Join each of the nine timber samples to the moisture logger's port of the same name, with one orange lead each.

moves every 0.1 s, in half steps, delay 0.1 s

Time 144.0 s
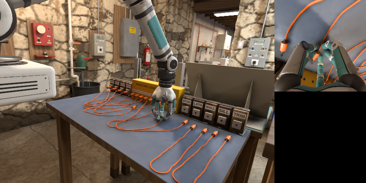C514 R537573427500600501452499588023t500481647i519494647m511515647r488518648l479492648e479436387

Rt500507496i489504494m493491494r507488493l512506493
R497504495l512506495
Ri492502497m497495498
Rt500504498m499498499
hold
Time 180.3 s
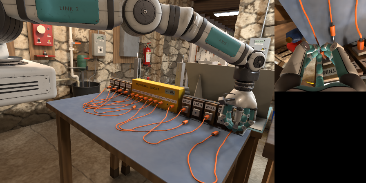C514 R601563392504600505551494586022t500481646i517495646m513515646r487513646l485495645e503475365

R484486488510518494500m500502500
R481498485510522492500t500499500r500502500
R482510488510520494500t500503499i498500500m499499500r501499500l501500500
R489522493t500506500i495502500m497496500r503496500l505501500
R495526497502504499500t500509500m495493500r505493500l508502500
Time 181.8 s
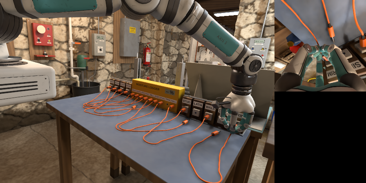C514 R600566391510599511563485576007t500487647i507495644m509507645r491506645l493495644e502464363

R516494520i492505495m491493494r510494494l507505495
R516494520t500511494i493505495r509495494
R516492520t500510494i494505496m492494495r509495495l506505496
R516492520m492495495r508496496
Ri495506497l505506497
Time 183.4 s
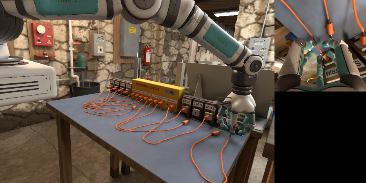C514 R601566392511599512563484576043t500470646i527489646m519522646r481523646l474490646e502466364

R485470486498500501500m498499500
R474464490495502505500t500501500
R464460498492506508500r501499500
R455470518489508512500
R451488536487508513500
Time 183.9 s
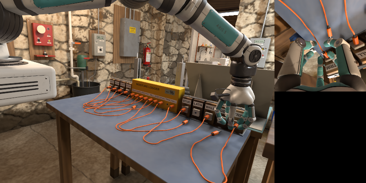C514 R596558390508599508565489575045t500470647i529490646m518525646r482525646l472491647e499456363

R460500538489506512500
R473502529492504506500
R485500513
R493496504500500502500
hold
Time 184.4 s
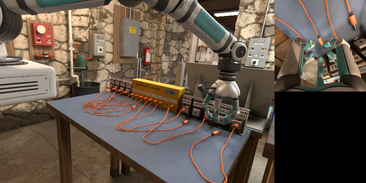C514 R587557397500600500569500572045t500470646i529490646m518525646r482524646l472491647e497455369

R498500500
hold
hold
R491510494
R484526488
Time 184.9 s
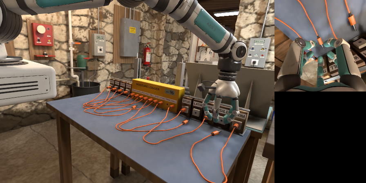C514 R587557397499600500569500572045t500470646i529490646m518525646r482524646l472491647e497455369

R475542482500502498500
R470550479
R474546481500502500500
R484536488500502500500
R493526494
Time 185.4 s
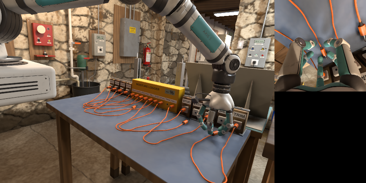C514 R581569393500600500570500571045t500470646i529490646m518525646r482524646l472491647e497454368

R497520497
R498512500
R498508500t500501500i499501500m500499500r501499500l501501500
Rt500505500i496502500m498496500r503496500l505502500
Rt500508500i493503500m496494500r505494500l508503500
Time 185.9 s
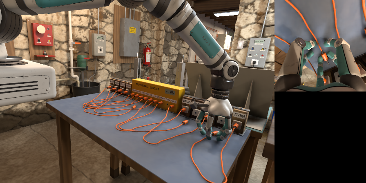C514 R581573392500600500570500571044t500470646i529491646m518524646r483524646l472491646e498456368

Rt500510500i490503500m494492500r506492500l510504500
Rt500511500i489504500m493491500r507491500l511504500
Rt500511500i489504500m500501500r507490500l510504500
Rt500503499i496501498m496496498r504496498l504501498
Rt500506496i492502495m491490494r508491494l509503495
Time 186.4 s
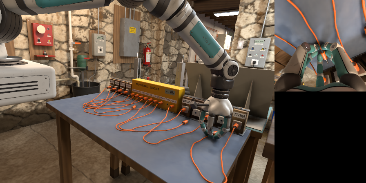C514 R582573392501600500570499571022t500485647i516495647m515518647r488515648l485496647e498456368

Rt500506497i491503495m489488495r509490494l509503495
hold
hold
Rm491492495r509494495
Rt500505497
R497500497
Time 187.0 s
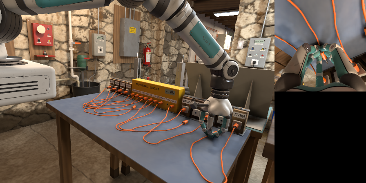C514 R581573392501600500570499571016t500487646i513496645m513513647r487510647l492498643e498456368

R494486499
R492468500
R480448514500492500500t500503498i496502498m493494496r508497496l500500501
R460444530500482500500
R436458553500470500500
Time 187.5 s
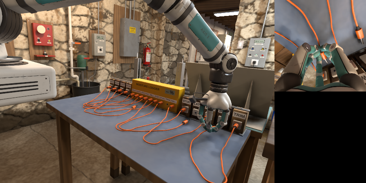C514 R578566394500600500567500574017t500486646i513496645m513513647r487510647l492497644e496451368

R415480566500460500500l501500499
R404492576500452500500
R402496578500448500500
R402496578500448502500
R400496577500448502500
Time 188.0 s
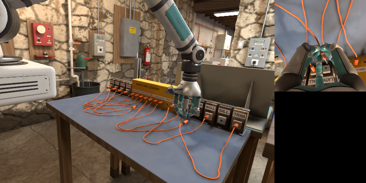C514 R555562413501600500533500595017t500486646i513495645m513513647r487510646l492497644e485436376

R402496578500448500500
R402498576500450500500
R405498572500460502500
R414498568501470502500
R435498550502482500500
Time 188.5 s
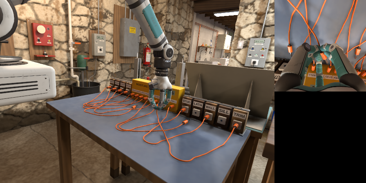C514 R530561433500600499490501600017t500486646i513495645m513513647r487510646l492497644e473429387

R458498531
R487500513502512500500
R510502502504532499500
R528504494505552497500
R536506494507566497500
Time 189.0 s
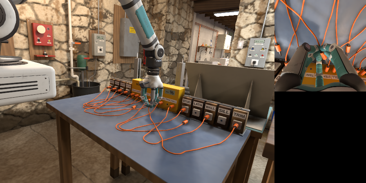C514 R524562440501600501500499600017t500486646i513495645m513513647r487510646l492497643e468428390

R539508499509568498500m492494496
R536510504509564498500t500505498i495502497m492493495r509495496l502501499
R528510511504544499500i494502497m491492495
R520510513502522499500t500506497i493503496r510494495l503501498
R510506509502508499500t500505498i495502497m492493495r509496496l502501499
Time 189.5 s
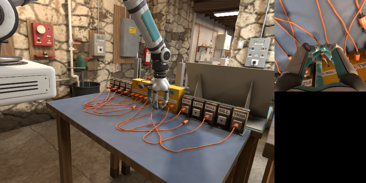C514 R533565441504600505549493587016t500486646i512496645m513513647r487510647l492497644e473432390

Rt500504498i496502498m493494496r508497497l501500500
R499496498500500500500
R499498498
hold
hold
hold
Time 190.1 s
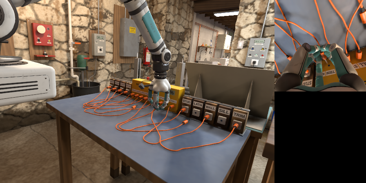C514 R534566442505600505551493586017t500486646i512496645m513513647r487510647l492497644e473434391

R501498496
hold
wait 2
R506494508495498503500
R515492516492496506500
R515496516495496505500
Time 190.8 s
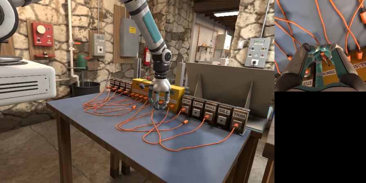C514 R535565442504600504551494586017t500486646i512496645m513513647r487510647l492497644e474434391

R510498511
R508496508
R510492511
R510494511505500497500
R508496508508500492500
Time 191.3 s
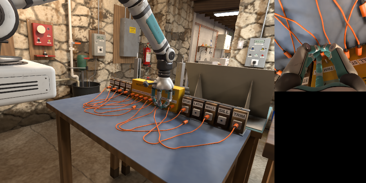C514 R538564446502600502549498587017t500486646i512496645m513513647r487510647l492497644e476439393

R507494506513500489500
R505492505515500487500m492494496r509496496l501501499
R507494504511500490500t500506497i495502497m492494495r509496495l502501498
hold
Ri495502497m492495495r508496495l502502498
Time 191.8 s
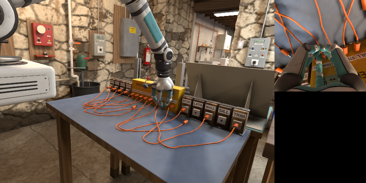C514 R540564448510599511549486586014t500486646i511496645m512510646r489509646l493497643e474435392

Rt500506497l503502499
R501496502502500499500
R503494503508500494500
R507494506511500490500
R508492508511500488500
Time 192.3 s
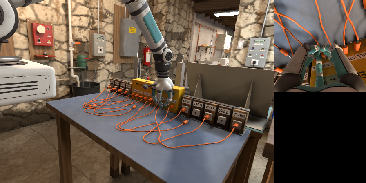C514 R540564448512598513548482586013t500486646i511496645m512510646r489508645l493497644e474435391

R509494506511502490500
R507496504
R507496504t500506497i496503498m495498499r506497498l500501500
hold
Rt500508496i494504497m498498499r505496497l500502499
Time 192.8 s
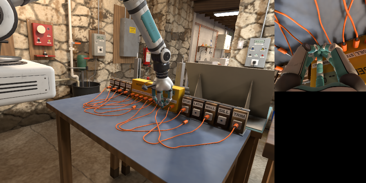C514 R541563449516597518548476585009t500484647i512494645m506507643r492508645l495496643e473433390

hold
R503498503
R500492500t500503497i499502498m501503500r502501499l494500501
R497486495500500500500t500494499i509499500m507511502r495510501l484497504
R489490487t500487499i516496501m511516503r491515501l477495504
R478498478498502501500t500487501i516496502m510514503r491513502l480495504
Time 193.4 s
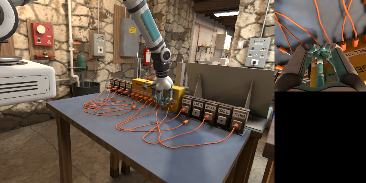C514 R541562449517597518548476585013t500483646i512495644m507510644r492511645l491496643e472432390

R478502478497502503500
R484502482t500497500l495498501
R491504488
hold
hold
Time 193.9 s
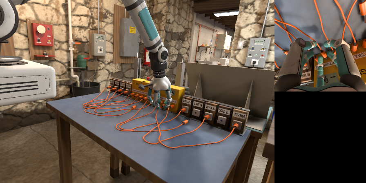C514 R536562445515597516549478585043t500470647i528491646m517524647r483524647l472491647e471429389

hold
R497502497504510501500t500503500i497501500m498497500r502497500l503501500
R495506495508518500500t500505500i495501500m497496500r503496500l505502500
R496506493509522498500m497496500r503496500
R495506495509520498500t500505500i495502500m497495500r503495500l506502500
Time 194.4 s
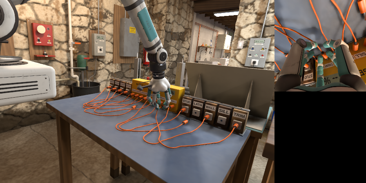C514 R536564444516597518556475579037t500474646i525492647m515522647r485521647l475492647e471429388

R497512497506512499500t500507500i493502500m495493500r504494500l507502500
R499516498t500510500i491503500m494492500r506492500l510503500
R500510498t500511500i490503500m496495500r504495500l506502500
Rt500505500i495502500m496495500r504495500l506502500
R500496500t500503499i497501499m498497499r502497499l503501499
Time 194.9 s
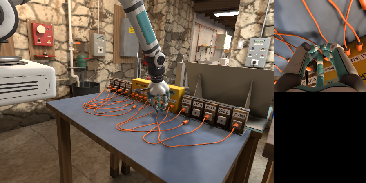C514 R535567444518596520561473574017t500484648i515495647m510514647r490513647l484495647e472430389

R500492500t500506497i493502496m495492496r506493496l508503496
R500492500t500510494i488504493m491488492r509489492l512504493
R502494499t500508496i493502496m493492495r507492495l508503496
R503496503t500505497i497501498m495495496r505494496l503501498
R507496506t500505498i498501499l502501499
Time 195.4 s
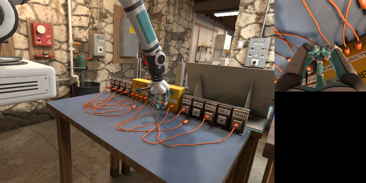C514 R536566444518596520561473574009t500487646i509497644m508509646r492509646l492497644e471429388

R508496508i497501499m495496497l503501499
R512496511t500507496i495502497m494495496r506495496l504502497
R515496514t500508495i494504496m493495495r507494495l506504496
R517496516t500509495i493505495m492493494r508493494l507505495
R516494518t500511495i491505495m492493494r509493494l508505495
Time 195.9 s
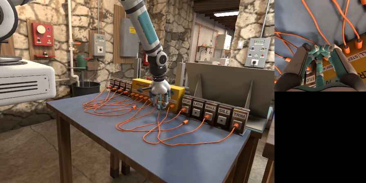C514 R537566446518596520562474574007t500486647i509494644m508506644r492506645l493495644e472431389

R520494521t500512493i490506493m491493493r509492493l509507494
R522492522
R523490524
R525488526
R527488527
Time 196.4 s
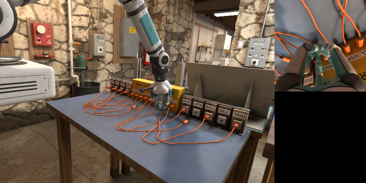C514 R539567448517597519562475574006t500484648i508491645m508502642r492501642l493491644e474434391

R525488526t500515492
Ri490511493
R515488516
Rm490497496
hold
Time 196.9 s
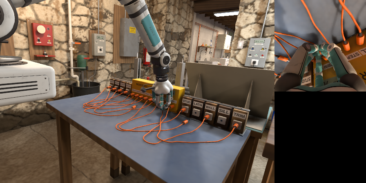C514 R541567450517597519562474574006t500484648i509490645m508501642r492501642l493491644e474435392

R500498498500500500500
Rl510510493
hold
hold
hold
R509488512503500497500t500513493m491495494
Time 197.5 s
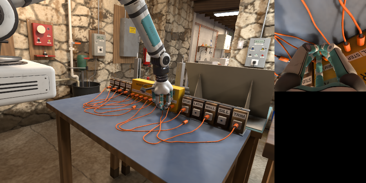C514 R541567450517597519562475574005t500485647i509492645m508503643r492503643l493493644e474435392

R516482520503498495500t500503499i504504501m499507503r501506503l496503502
R516482520t500505497i499506499m496503500r503504501l500505499
Rt500511494i493509495m492499497r507500497l506508495
Rt500506498i500504501m500506503r503509504l499503501
Rt500506498i501505501r503510504
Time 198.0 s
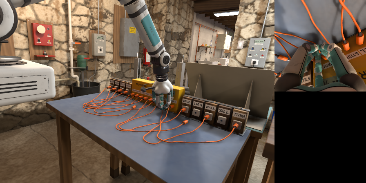C514 R541567451518597519561474575008t500484648i510491646m509502643r490502643l491491645e474435392

Rt500504497i504504501m502509503r502515505l495502501
R504494507t500501496i506504500m503512502r500519504l493501500
R498498500t500498496i508501499m505516502r498524504l490500500
R493498494502500499500t500494496i510500499m506520502r497526502l488501500
R492494492t500490497i514497500m506520500r495524500l486499500
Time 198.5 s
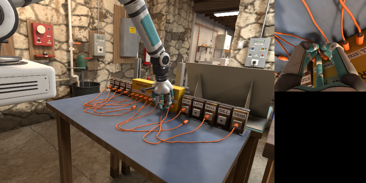C514 R541567450519596520561473574025t500480646i516494646m514514646r486515647l484492646e474435392

R492486490t500490499i515496500m503509500r495523499l485498500
R492480490t500494501i514497500l487497500
R489472487t500498502i511498500m500498500r497512499l491498501
R488466483t500500502i507498501r499507500l499500501
R491460467496490501500i499500501m499498500r499500500l503501501
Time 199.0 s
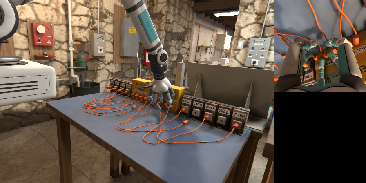C514 R538563447519596521561472574054t500470646i534490646m518526646r481538646l467490646e472430389

R503460453492480500500i495501501r501489501l505501501
R529470447485460501500i494501500r502487501l503500500
R554486445479442501500r502489500
R570498445474430504500
R576500446476426507500
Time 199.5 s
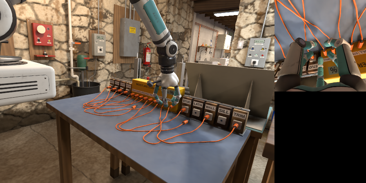C514 R545556435513598514532482593045t500470647i530490646m517525646r482526647l471491647e473427383

R574500446478426507500
R567500450482430508500
R550500462486446507500
R533500475493464504500
R515498487496482501500
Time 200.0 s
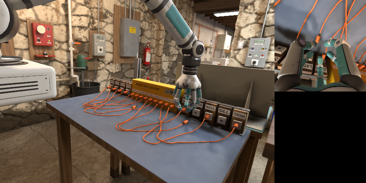C514 R562557423500600501475499597044t500470647i529490646m517524646r482525646l471491647e485439381

R505496495498494500500
hold
hold
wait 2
R491512494
R485528486
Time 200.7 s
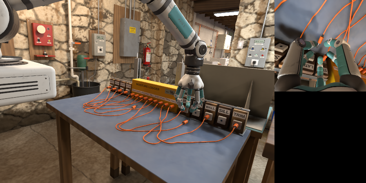C514 R564557422500600500470500595044t500470647i529490646m517524646r482525646l471491647e486441381

R476544478
R473552475
R476548480500502500500
R485536486
R492526492
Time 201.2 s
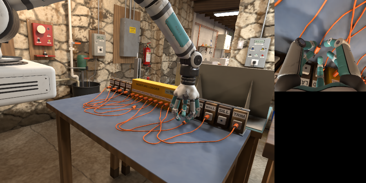C514 R558568417500600500471500596044t500470647i529490646m517524646r482525646l471491647e487442380

R497520497
R498514500
R500508500t500502500i499500500m500499500r501499500l502501500
Rt500505500i496502500m498496500r503496500l505502500
Rt500508500i492503500m496493500r505493500l508503500
